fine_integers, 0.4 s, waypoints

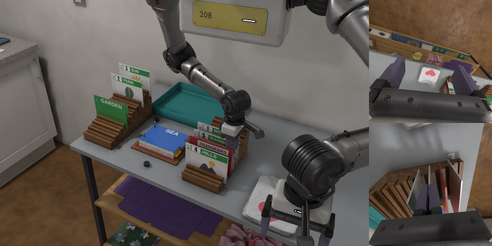R 41 32 158, -1 0 -100, 99 -12 -1, 2. L 535 289 386, 0 0 -100, 0 -100 0, 94. Base. Camera 1016 275 943, -75 -33 -57, -40 92 0
4108,3207,15788,-23537,-20763,71,231,53548,28944,38648,-31415,0,6,9400,0,0,0

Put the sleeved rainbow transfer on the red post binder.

3452,1802,23601,-24008,-21171,-900,13,53579,28940,38666,-31415,0,0,9400,2,12,0
